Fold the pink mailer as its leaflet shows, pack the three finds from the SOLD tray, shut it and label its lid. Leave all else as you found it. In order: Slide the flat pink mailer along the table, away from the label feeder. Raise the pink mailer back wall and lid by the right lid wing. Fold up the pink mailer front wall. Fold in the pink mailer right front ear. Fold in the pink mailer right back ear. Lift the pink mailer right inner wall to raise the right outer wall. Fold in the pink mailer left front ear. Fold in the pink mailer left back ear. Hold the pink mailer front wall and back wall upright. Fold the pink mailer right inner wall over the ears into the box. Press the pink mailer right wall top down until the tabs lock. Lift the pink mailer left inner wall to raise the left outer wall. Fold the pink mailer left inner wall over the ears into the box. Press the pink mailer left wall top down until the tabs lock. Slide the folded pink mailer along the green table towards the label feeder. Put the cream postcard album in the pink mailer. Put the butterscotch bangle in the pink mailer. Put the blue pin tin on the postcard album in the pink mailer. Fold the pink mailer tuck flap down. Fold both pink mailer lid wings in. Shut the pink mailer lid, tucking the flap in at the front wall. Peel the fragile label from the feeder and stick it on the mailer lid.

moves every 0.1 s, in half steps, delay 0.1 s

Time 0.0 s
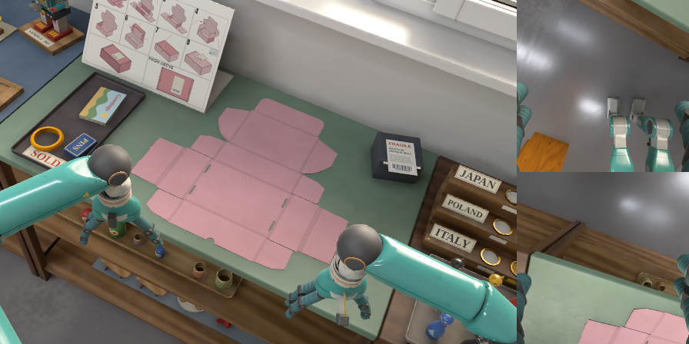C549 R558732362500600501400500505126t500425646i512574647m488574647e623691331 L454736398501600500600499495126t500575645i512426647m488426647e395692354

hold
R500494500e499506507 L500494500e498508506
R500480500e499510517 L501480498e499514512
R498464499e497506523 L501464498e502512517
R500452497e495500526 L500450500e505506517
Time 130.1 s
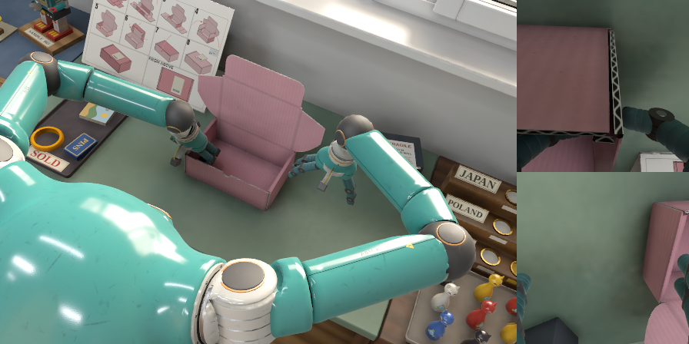C549 R563735441496597522410487542126t500425646i512574647m488574646e589668358 L488763484519591536411500546026t500522630i512480631m488479631e405692467

L504450514473496515500
L506424512466498517500
L498412509469500514500t500503500i500496500m500497500
L466426511481500505500t500512501i500488501m500488501
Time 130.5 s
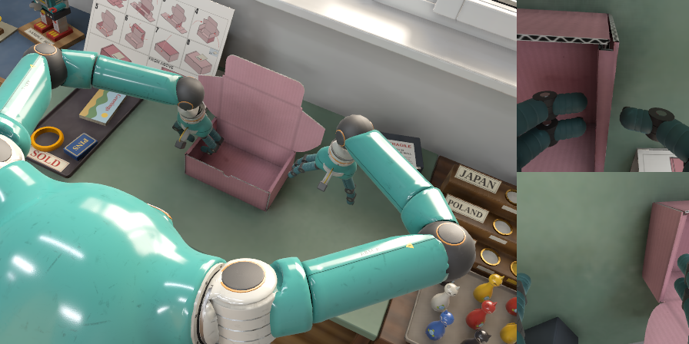C549 R563735441496597522410487542126t500425646i512574647m488574646e589668358 L489751485510598518411500545026t500522630i512480631m488479631e410683468

L429450515491500495500t500515507i500480512m500480512
L408464516496502489500t500523515i500475515m500476515
L405464520497502488500t500526513i500474512m500474512
L407466518497502488500t500526508i500473505m500474505e395470478
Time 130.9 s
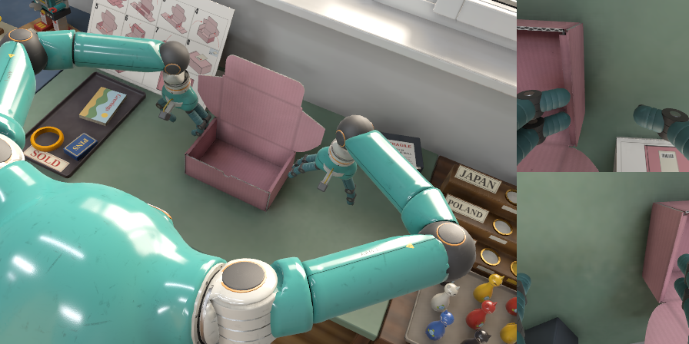C549 R563735441496597522410487542126t500425646i512574647m488574646e589669358 L477740488512599511411506545061t500538637i512460641m488460641e396679468

L416470515496502489500t500526503i500477503m500477503
L446480511t500518501i500485501m500485501
Lt500510500i500491500m500491500
L500500500500500500500t500504499m500496499
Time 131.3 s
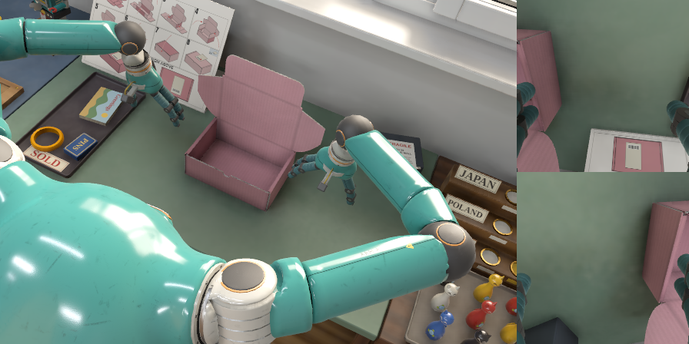C549 R563735441496597522410487542126t500425646i512574647m488574646e589669358 L460734491520598509412514546126t500572646i512429647m488430647e377674463

Lt500503499
Lt500502500
Lt500501500m500499500
hold
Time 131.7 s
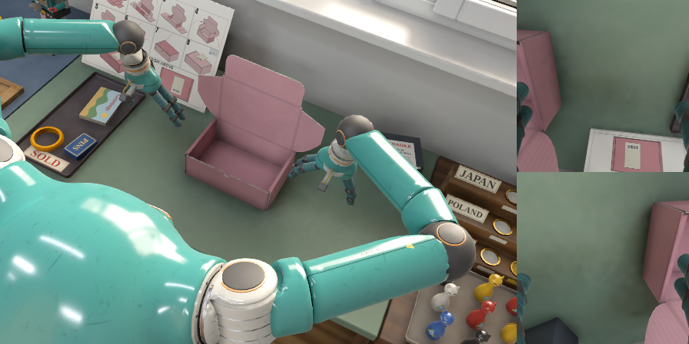C549 R563735441496597522410487542126t500425646i512574647m488574646e589669358 L460734491520598509412514546126t500575646i512426647m488426647e377674463

hold
L500500500
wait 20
Rt500509500i500491500m500491501 L469504526496496505500t500492500i500508500m500509500
Rt500512500i500488500m500487501 L439510551495494509500t500488500i500512500m500512500
Rt500511499i500490499m500488500 L426512561494492511500t500489500m500511500
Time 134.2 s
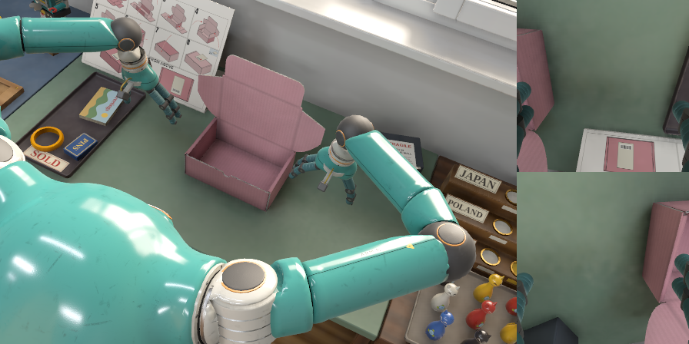C549 R563735441496597522410487542122t500430646i512569648m488569647e589669358 L455735495518598508411512545123t500571646i512431647m488431647e376674463

Rt500509499i500491499m500490499 L428512563494492511500t500491499i500510499m500510499
Rt500507499i500490499m500490499 L429512561494492511500t500493499i500503499m500504499
Rt500506500i500489500m500489500 L429512561494492511500i500504500m500504500
Rt500506500i500488500m500488500 L429510561494492511500t500503500m500502500e506498502
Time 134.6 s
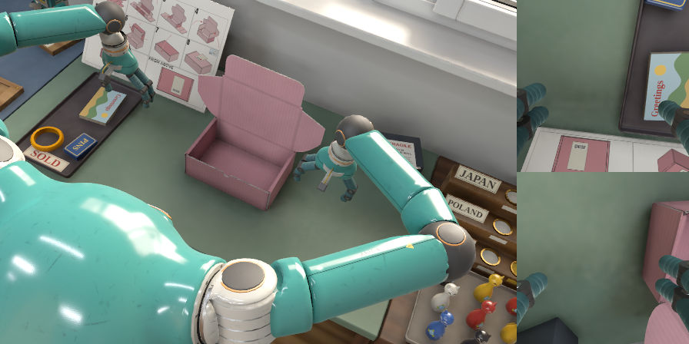C549 R563735441496597522410487542097t500442645i512556646m488555646e589669358 L440737509510599504408507539100t500559645i512442647m488442646e374674462

Rt500507500i500488500m500488500 L429510561496492512500t500497502i500508501m500508501e512498504
Rt500508500i500488500m500488500 L429510561497494510500t500500501i500500499m500501500e518504509
Rt500508500i500488500m500488500 L433512556495494509500t500492500i500505500m500505500
Rt500508500i500488500m500488500 L460508535498496506500t500499499i500498500m500497500
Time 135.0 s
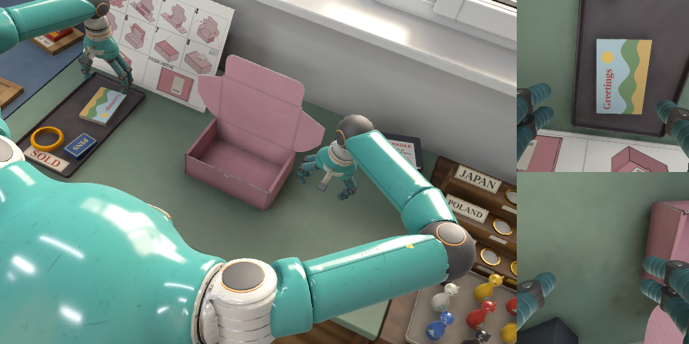C549 R563735441496597522410487542072t500451645i512540647m488539647e589669358 L422740524502600500406502533094t500557646i512445647m488446647e377675463

Rt500509500i500488500m500488500 L486502512
Rt500509500i500488500m500489500
Rt500511500i500495500m500495500
Rt500512500i500495500m500495500 Lt500501500
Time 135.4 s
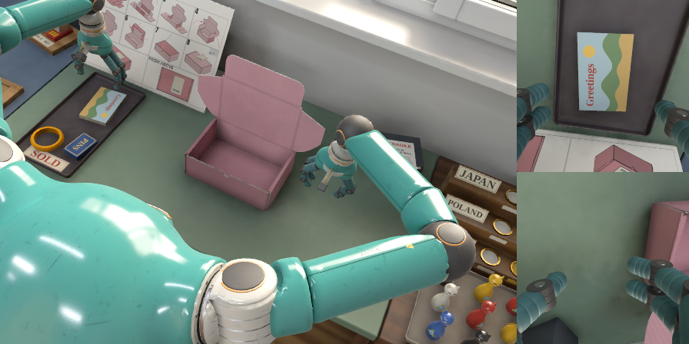C549 R563735441496597522410487542051t500460645i512528647m488527647e589669358 L421740525501600500406501533095t500557646i512444647m488444647e378675464

Rt500512500i500497500
Rt500501500
Rt500506499i500492499m500493499
Rt500501500i500499500m500499500
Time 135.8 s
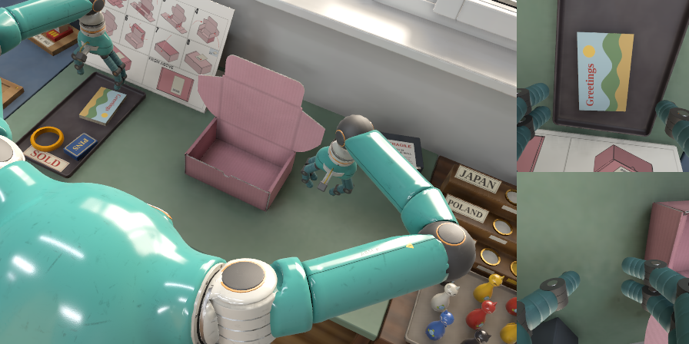C549 R563735441496597522410487542036t500470645i512524646m488523647e589669358 L421740525500600500406500533096t500557646i512444647m488444647e378675464

Rt500509499i500495499m500495499 L500520500
Rt500501500i500502500m500502500 L498556499
Rt500502500i500502500m500503500 L497584498
L496590499
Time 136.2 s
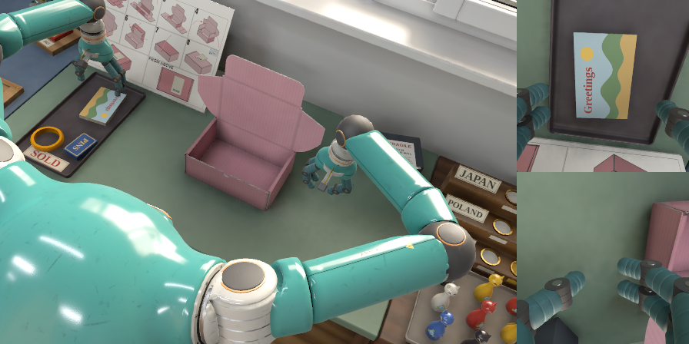C549 R563735441496597522410487542030t500475645i512522646m488522646e589669358 L420751525500600500405500533096t500557646i512444647m488444647e379680464

L496576499
L498552499
L500530500
L500522500
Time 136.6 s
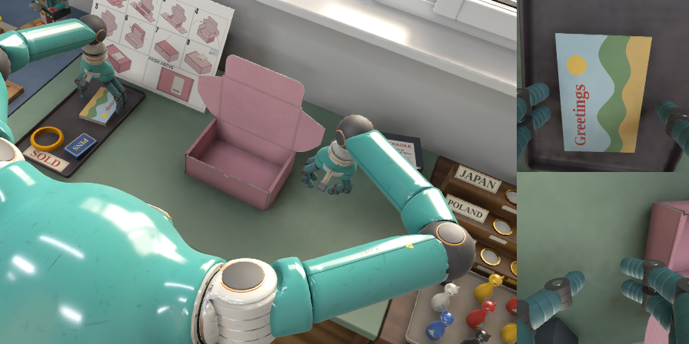C549 R563735441496597522410487542032t500475645i512523646m488524646e589669358 L420762525500600500405500533096t500557646i512444647m488444647e380686464

L500518500
L500516500
L501512498
hold
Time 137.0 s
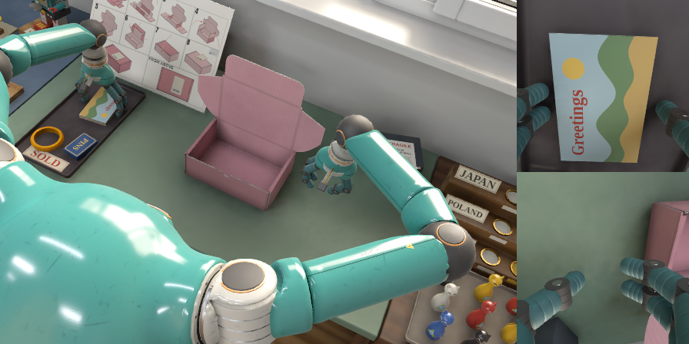C549 R563735441496597522410487542032t500475645i512523646m488524646e589668358 L420765525501600500405501533097t500557646i512444647m488444647e381688463

hold
Li500499500
hold
L500508500
L500500500
L501498498
L503498500500500503500e506490502
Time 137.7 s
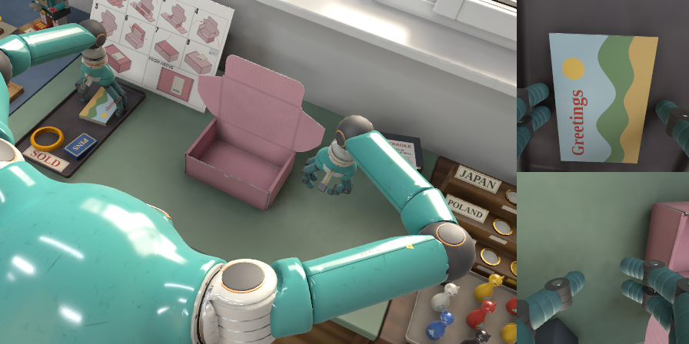C549 R563735441496598522410487542032t500475645i512523646m488524646e589669358 L420765525501600500405501533097t500558646i512444647m488444647e381688463

hold
L500498500
hold
hold
